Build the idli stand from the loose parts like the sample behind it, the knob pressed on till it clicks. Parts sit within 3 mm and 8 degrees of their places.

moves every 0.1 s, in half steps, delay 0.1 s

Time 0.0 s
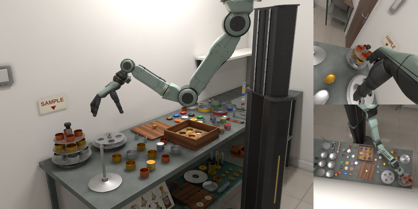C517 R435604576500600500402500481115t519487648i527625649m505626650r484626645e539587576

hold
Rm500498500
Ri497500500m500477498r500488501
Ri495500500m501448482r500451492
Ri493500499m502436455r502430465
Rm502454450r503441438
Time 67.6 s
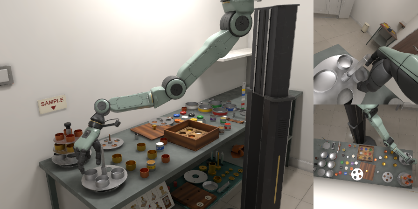C517 R425642507502600498441500419046t519511649i519600651m508553581r486551572e520569553

R514452532496522495500t500498500m500500506r500498505
R516448541495528494500r500498505
R518446547494532495500
R519448548494532495500m500500501
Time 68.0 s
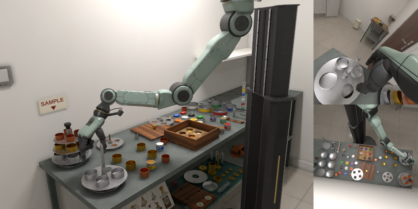C517 R429631515504600494427499432051t519508649i519604650m508552589r486549579e529578556

R521450547494534495500
R520454545494534495500
R517456545494534495500
R516456543492534496500
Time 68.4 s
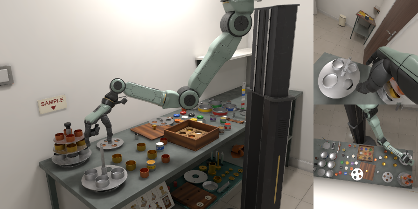C517 R433620525504599488412498453051t519508649i519604650m508552589r486548579e537585561

R517456542492534496500
R519458541492534496500
R518458539492534499500
R518458539492534499500
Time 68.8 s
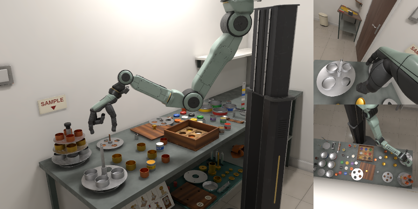C517 R437610534502598480403497478051t519508649i519604650m508552589r486548579e542589563

R519458541493534498500
R517460542492534499500
R516460541493532500500
R518458539493532500500
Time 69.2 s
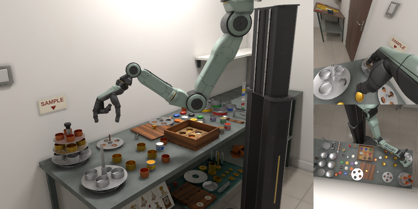C517 R441601543496596474400497504051t519508649i519604650m508552589r486548579e547591565

R520456540493534500500
R519456541494534502500
R520456543494534502500
R521454544492534503500
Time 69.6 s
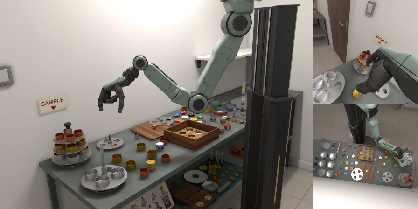C517 R445591551487595471405496530051t519508649i519604650m508552589r486548579e549593566

R522450546492534503500
R522448549495534504500
R523448550495532504500
R526448553495530504500
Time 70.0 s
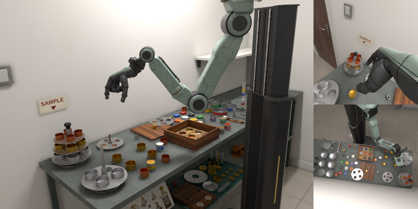C517 R449579562475592470416495554051t519508649i519604650m508552589r486548579e550593567

R522458551495526504500
R516480541497520502500
R511498524500512500500
R504502509
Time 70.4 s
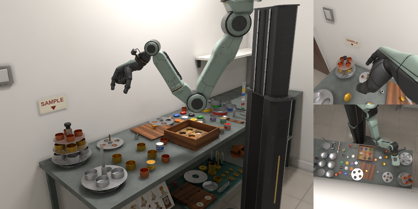C517 R454572572468590472427495568051t519508649i519604650m508552589r486548579e549592569

hold
R499500498500500500500
R500500500
hold
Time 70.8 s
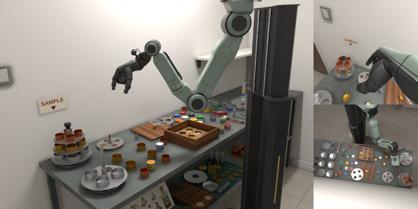C517 R454573572468591473428495569051t519508649i519604650m508552589r486548579e549592569

B500500499
B500500495
B500500490
B500500484
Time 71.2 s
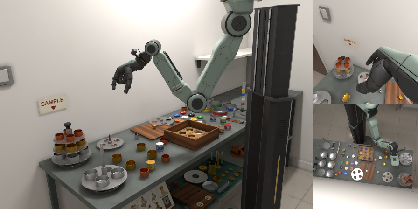C517 R454573574467591473429495570051t519508649i519604650m508552589r486548579e549592569

B500500478
R500500503 B500500473
B500500468
B500500463
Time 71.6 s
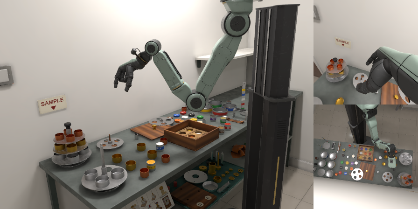C517 R454573585465591475434495575051t519508649i519604650m508552589r486548579e549592574

B500500458
B500500454
R501500502 B500500450
B500500446
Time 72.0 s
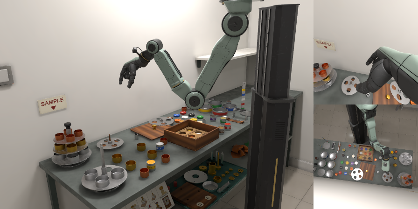C517 R458573607463591480444495583051t519508649i519604650m508552589r486548579e550592582

B500500443
B500500440
B500500438
B500500435
